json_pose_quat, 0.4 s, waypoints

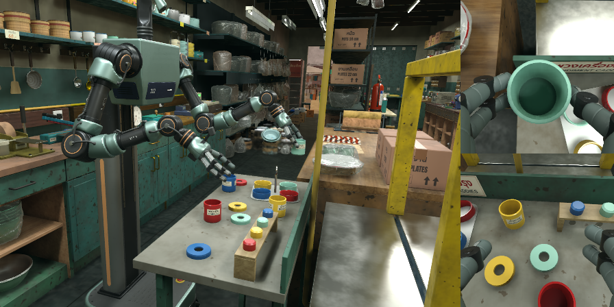R 516 -272 167, 81 12 -57, 14 -99 0, 97, tips 0 -58 145, 12 57 147, -12 57 147. L 681 191 187, 61 -4 -79, -7 -100 0, 53, tips 0 37 145, 12 -33 146, -12 -33 146. Base. Camera 838 -1251 461, -30 93 -23, 95 31 3
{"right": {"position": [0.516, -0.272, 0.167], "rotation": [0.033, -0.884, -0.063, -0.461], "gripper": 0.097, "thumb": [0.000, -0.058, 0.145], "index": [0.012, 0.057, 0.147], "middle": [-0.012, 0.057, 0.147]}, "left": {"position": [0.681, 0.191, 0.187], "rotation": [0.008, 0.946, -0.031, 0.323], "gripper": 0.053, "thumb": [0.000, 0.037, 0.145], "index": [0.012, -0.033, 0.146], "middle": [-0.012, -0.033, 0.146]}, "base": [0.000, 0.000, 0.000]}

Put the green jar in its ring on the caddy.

{"right": {"gripper": 0.098, "index": [0.012, 0.057, 0.146], "middle": [-0.012, 0.057, 0.146]}, "left": {"position": [0.671, 0.132, 0.127], "rotation": [0.080, 0.913, -0.255, 0.307], "gripper": 0.038, "thumb": [0.000, 0.030, 0.144], "index": [0.012, -0.027, 0.145], "middle": [-0.012, -0.027, 0.145]}}
